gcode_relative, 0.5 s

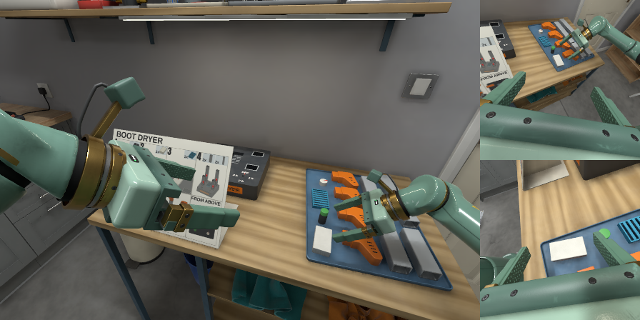R 566 -283 112, 29 69 -66, 92 -40 -1, 106. L 398 38 365, 45 -69 -57, -83 -56 3, 110. Base. Head -2 32. Camera 160 -3 566, 85 -3 -53, -3 -100 0

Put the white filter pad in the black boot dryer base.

T1 G91 G1 X1.5 Y4.6 Z-11.8 A-0.6 B0.0 C0.0 S106.0
